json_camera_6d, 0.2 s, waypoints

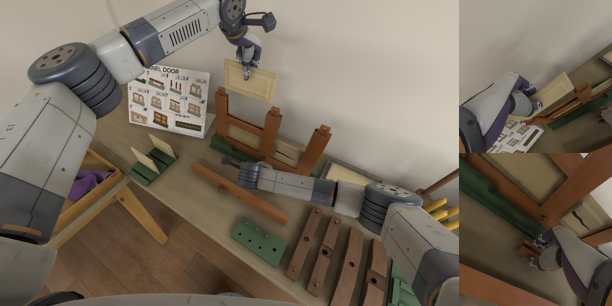R 112 111 777, 2 62 78, 57 -65 50, 19, tips 15 33 126, 22 67 128, 3 67 129, -10 41 66, -21 39 60. L 58 -242 604, -2 67 74, -59 59 -55, 5, tips 16 -38 125, 22 -59 127, 3 -57 126, -10 -40 66, -22 -39 59. Base. Head 4 50. Camera 696, 0 -64 -77
{"right": {"position": [0.112, 0.111, 0.777], "rotation": [-0.824, -0.432, 0.366, 0.566, -0.654, 0.502], "gripper": 0.019, "thumb": [0.015, 0.033, 0.126], "index": [0.022, 0.067, 0.128], "middle": [0.003, 0.067, 0.129], "ring": [-0.010, 0.041, 0.066], "little": [-0.021, 0.039, 0.060]}, "left": {"position": [0.058, -0.242, 0.604], "rotation": [0.808, 0.451, -0.379, -0.588, 0.592, -0.551], "gripper": 0.005, "thumb": [0.016, -0.038, 0.125], "index": [0.022, -0.059, 0.127], "middle": [0.003, -0.057, 0.126], "ring": [-0.010, -0.040, 0.066], "little": [-0.022, -0.039, 0.059]}, "base": [0.000, 0.000, 0.000], "head": [0.071, 0.874]}

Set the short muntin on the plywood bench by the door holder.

{"right": {"position": [0.111, 0.117, 0.782], "rotation": [-0.816, -0.433, 0.383, 0.576, -0.657, 0.486], "gripper": 0.004, "thumb": [0.015, 0.053, 0.120], "index": [0.021, 0.056, 0.125], "middle": [0.004, 0.055, 0.125], "ring": [-0.010, 0.041, 0.066], "little": [-0.021, 0.039, 0.060]}, "left": {"position": [0.057, -0.236, 0.611], "rotation": [0.793, 0.461, -0.399, -0.610, 0.595, -0.524], "gripper": 0.000, "thumb": [0.016, -0.063, 0.115], "index": [0.021, -0.048, 0.123], "middle": [0.005, -0.044, 0.120], "ring": [-0.010, -0.040, 0.065], "little": [-0.021, -0.039, 0.059]}, "base": [0.000, 0.000, 0.000], "head": [0.071, 0.874]}
